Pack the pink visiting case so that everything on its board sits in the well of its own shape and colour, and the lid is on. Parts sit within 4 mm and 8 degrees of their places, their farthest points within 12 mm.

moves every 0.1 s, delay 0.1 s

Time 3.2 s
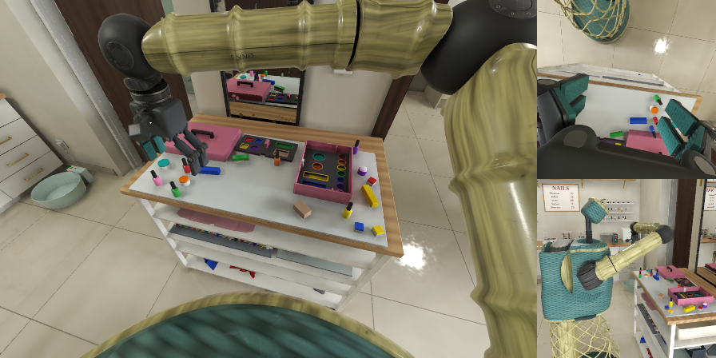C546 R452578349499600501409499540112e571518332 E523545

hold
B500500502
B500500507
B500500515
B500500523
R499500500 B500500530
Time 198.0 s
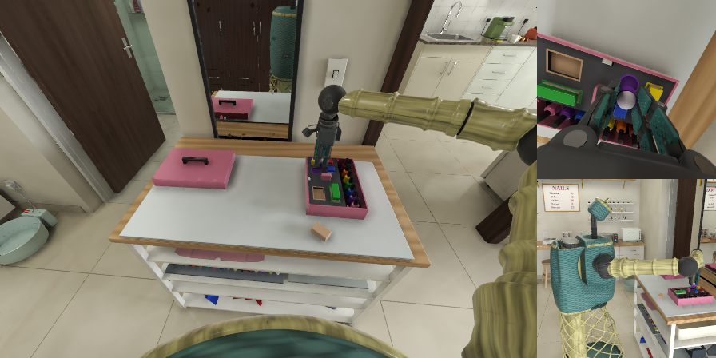C543 R555623416501600500511500599031e644555338 E493543

R499506499500500500500
hold
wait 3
R499500500
R499502501
R499504501
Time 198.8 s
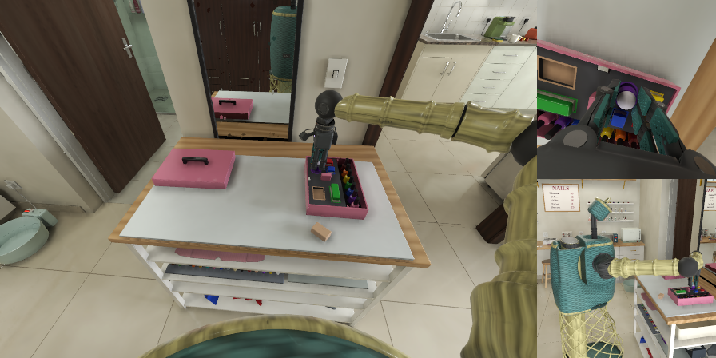C543 R553627417500600500511500599031e643556339 E493543

R499505500
R500504500
R500503500
R500504500
R499504499
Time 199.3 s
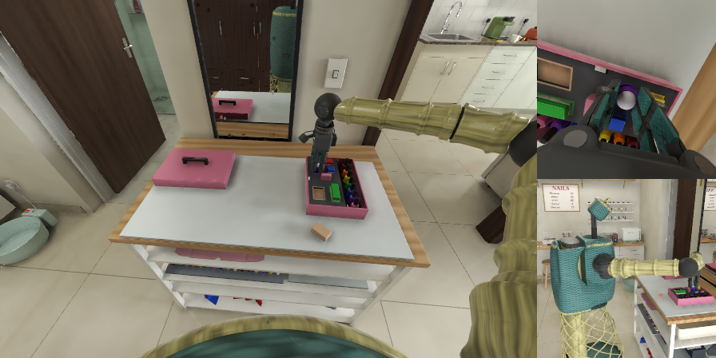C543 R553629417500600500511500599031e643557339 E493543

R499504499
R499504500
R500503500
hold
hold
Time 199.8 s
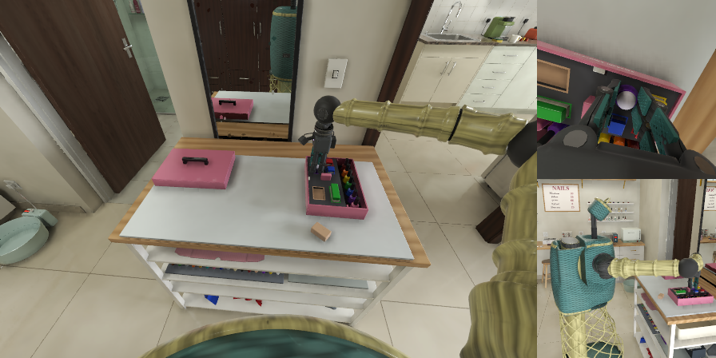C543 R553631417500600500511500599031e643557340 E493543

R500501500500500500510
R500499500
hold
hold
R499499499
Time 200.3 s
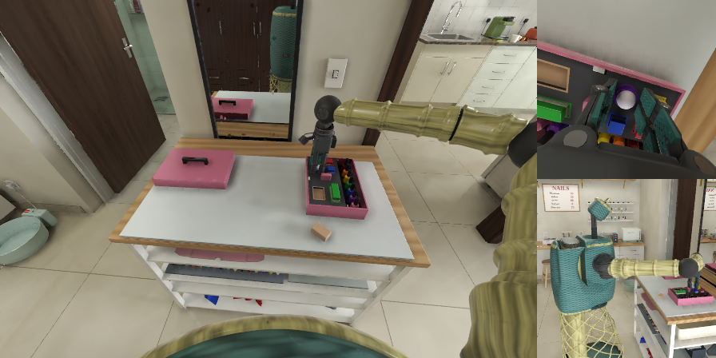C543 R553631417500600500511500599041e643557339 E493543

hold
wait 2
R499495500
R499489499e500500500
R499482498500501500500
R500479494500502500517
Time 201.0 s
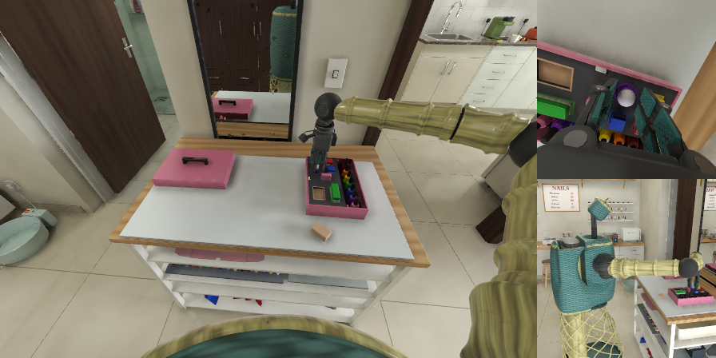C543 R553628417500600500511500599041e643557339 E493543

R498481483500505500500
R497487469500509499500
R496494458500512499500
R496497452500513500500
R496500449499514500500e518502482
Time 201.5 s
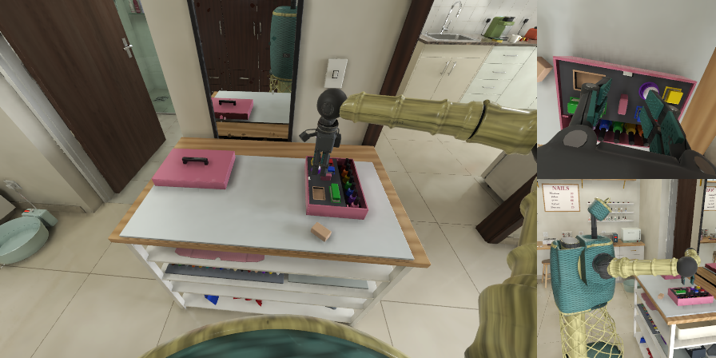C543 R552621402500600501526499597058e648553334 E493543

R496500448499515500500e516502483
R496501448499515500500e516502483
R495502449499515500500e514502485
R495505449499515500500e513503486
R495508450499514500500e512503487
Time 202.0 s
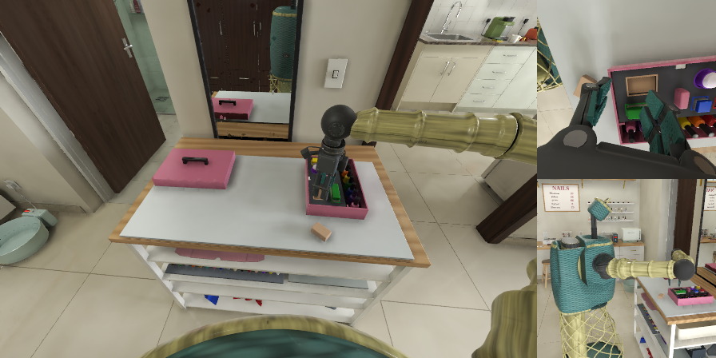C543 R549621375500600501551499586058e657554325 E493543

R496514453499513500500e509505490
R497519459499512500500e506506493
R498522470499508500500e504509496
R498522482499505500500
R499518491
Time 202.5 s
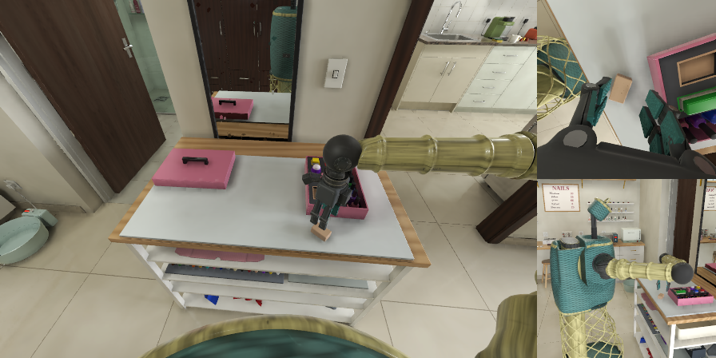C543 R547630354500600500567500574058e661557320 E493543

R499512497
R499505499
hold
hold
R499504499500502500500
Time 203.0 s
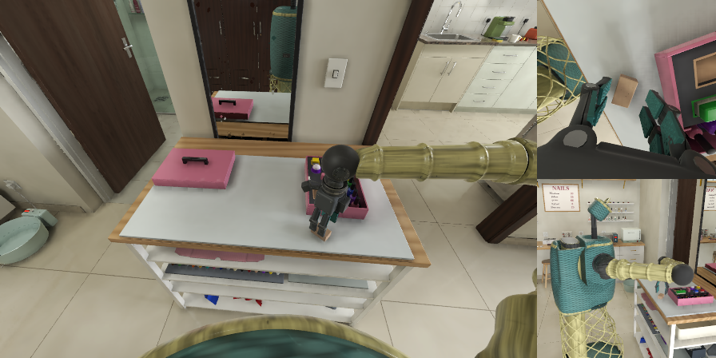C543 R547634352500600500568500573058e661559320 E493543

R498508498500503500500
R498512498500503500500
R499514499
R500511499
R499506499
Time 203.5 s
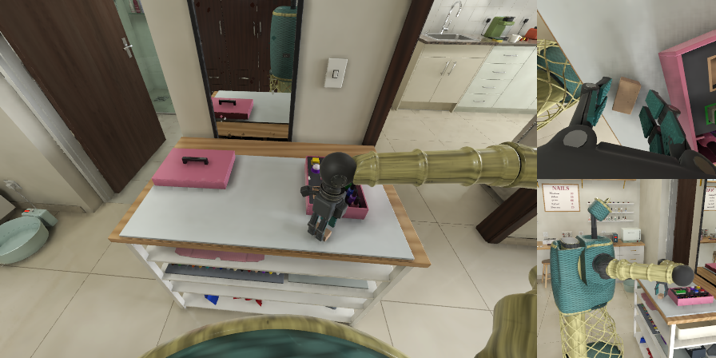C543 R547639352500600500571500570058e660560321 E493543

R499503500
hold
hold
R500499500500500500470
hold
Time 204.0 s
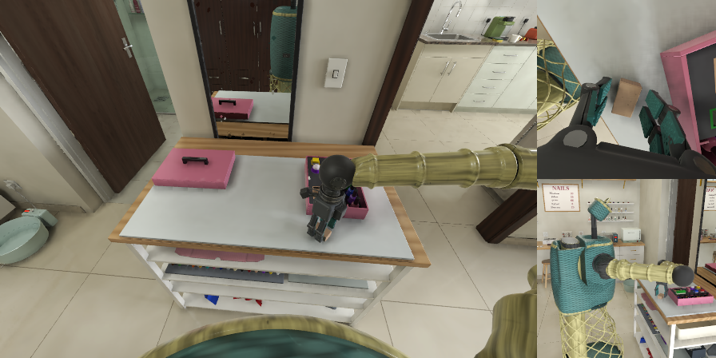C543 R546641352500600500571500570058e660561322 E493543

hold
hold
hold
R500500499500500500493
hold
hold
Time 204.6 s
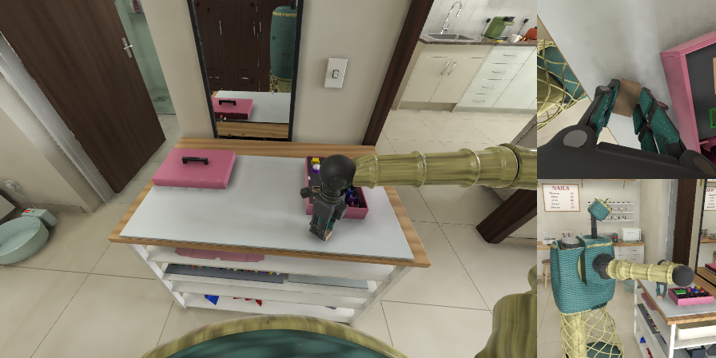C543 R547641352500600500571500570033e660561321 E493543

R499500500
R499499500
R499495500
R500488500
R500478500
R499470500e502491496
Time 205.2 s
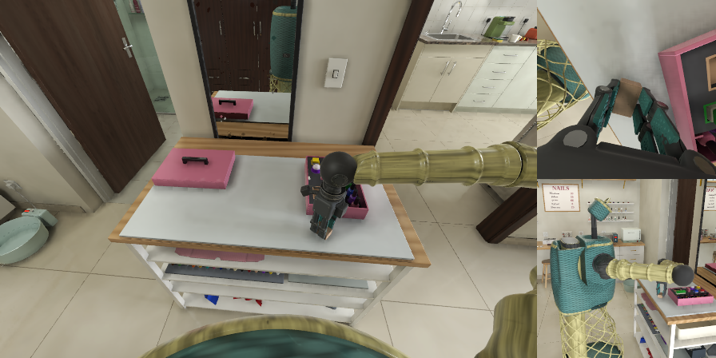C543 R547638352500600500571500570033e660560321 E493543

R499468502500501500500e500491497
R500472505500504500500
R501481511500509500500
R501489517500513500500
R501493522500515499500
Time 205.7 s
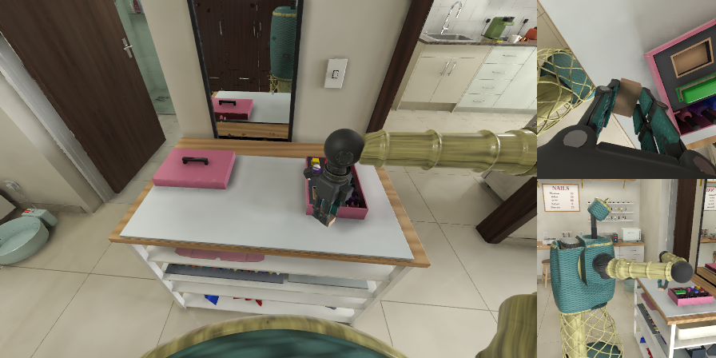C543 R547624355500600500577500563033e661555319 E493543

R501496523500517499500
R502498523500518500500
R502499523500518500500
R502500523501518500500e496500505
R501500524501517500500e495501506
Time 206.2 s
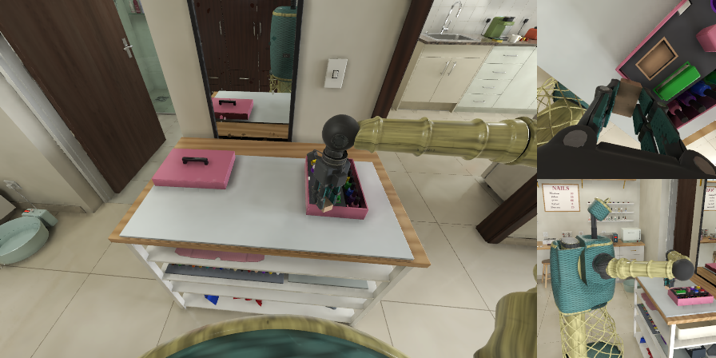C543 R548623368500600499594500535033e658553322 E493543

R501500523500517500500e494501507
R502500523500518499500e495501507
R502501523501517499500e495498506
R501502521501516500500e496499505
R501503517501513500500
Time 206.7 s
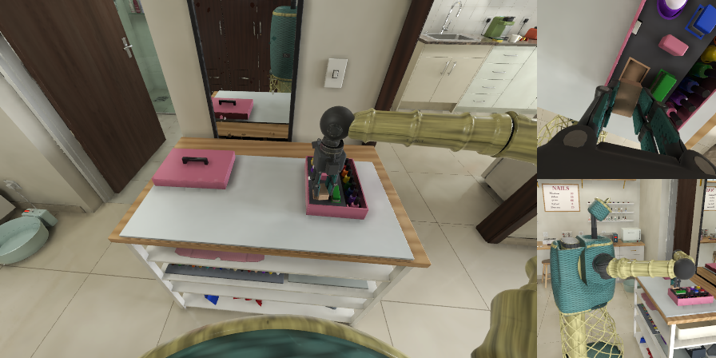C543 R550623380500600499600500503033e656553325 E493543

R501506514501510500500
R500507509500507500500
R500506504500504500500
R499504501
hold
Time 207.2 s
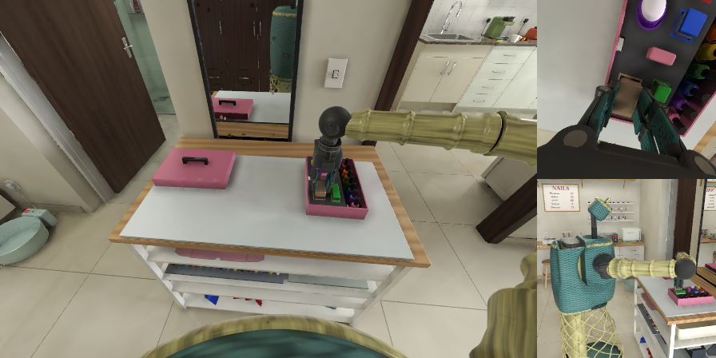C543 R550626386500600500599500489033e654554328 E493543

hold
hold
R500500499
R500502499
R499505500
R499506500
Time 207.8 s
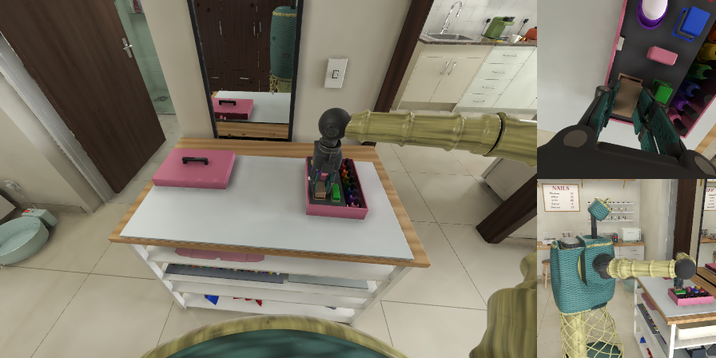C543 R550627386500600500599500489033e654554328 E493543

R499505500
R500504500
R500505500
R499505500
R499504499
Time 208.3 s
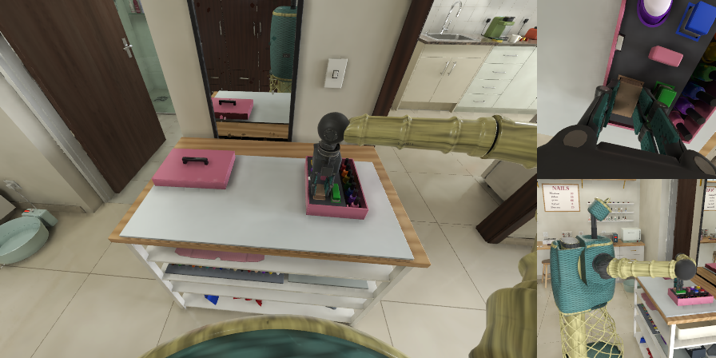C543 R550630386500600500599500489033e654555328 E493543

hold
hold
hold
R500500500500500500510
R500499500500500500507
hold
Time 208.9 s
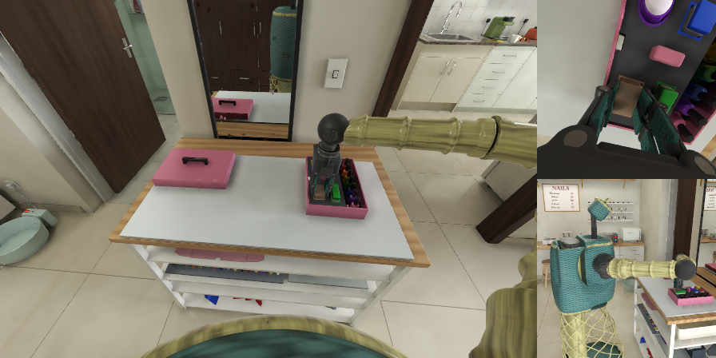C543 R550631386499600500599501489037e654555328 E493543

hold
hold
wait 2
R499494499
R497487500
R489481504500496499500
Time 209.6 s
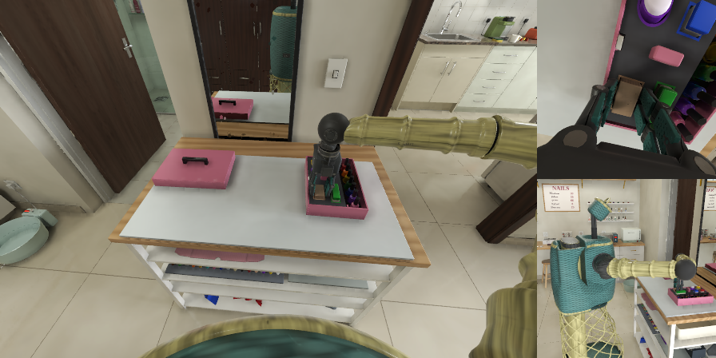C543 R550630386499600500599501489040e654555328 E493543

R478478508500492499506
R463483513500487500500e472491526
R453489517500483500500e463493533
R449496518500481500500e458495535
R449499519500481500500
